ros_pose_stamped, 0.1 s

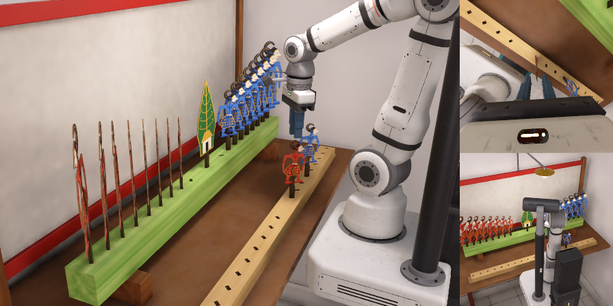R 300 -80 1040, 0 1 -100, 68 -73 -1, 22. Base. Camera -90 1073 1468, 42 -82 -38, -89 -46 0
pose: {position: {x: 0.3002, y: -0.0796, z: 1.0404}, orientation: {x: -0.931, y: -0.366, z: -0.003, w: 0.006}}
gripper: {position: 0.0218}
base: {forward: 0.0000, left: 0.0000, turn_left: 0.000}

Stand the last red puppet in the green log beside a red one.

pose: {position: {x: 0.3002, y: -0.0804, z: 1.0402}, orientation: {x: -0.931, y: -0.365, z: 0.000, w: 0.004}}
